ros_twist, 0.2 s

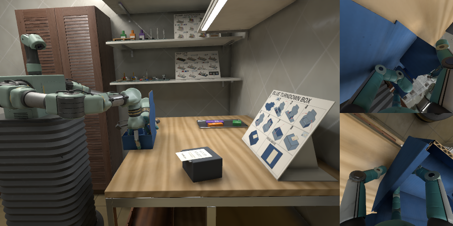R 580 -102 874, 8 6 -99, -4 100 5, 51, tips 0 -33 146, 29 16 147, -29 17 146. L 566 124 859, 2 -76 -65, 87 -30 38, 128, tips 0 94 140, -18 10 95, -88 -51 137. Base. Camera 780 -1042 1218, -5 98 -20, 100 4 -4

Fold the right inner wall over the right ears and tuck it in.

right_twist: {linear: {x: 0.000, y: 0.000, z: 0.000}, angular: {x: 0.00, y: 0.00, z: 0.00}}
right_gripper: {position: 0.049}
right_thumb: {thumb_x: 0.000, thumb_y: 0.000, thumb_z: 0.000}
right_index: {index_x: -0.002, index_y: -0.005, index_z: -0.003}
right_middle: {middle_x: 0.000, middle_y: 0.000, middle_z: 0.000}
left_twist: {linear: {x: 0.000, y: 0.000, z: 0.000}, angular: {x: 0.00, y: 0.00, z: 0.00}}
left_gripper: {position: 0.113}
left_thumb: {thumb_x: 0.000, thumb_y: 0.000, thumb_z: 0.000}
left_index: {index_x: 0.000, index_y: 0.000, index_z: 0.000}
left_middle: {middle_x: 0.000, middle_y: 0.000, middle_z: 0.000}
cmd_vel: {linear: {x: 0.000, y: 0.000}, angular: {z: 0.00}}
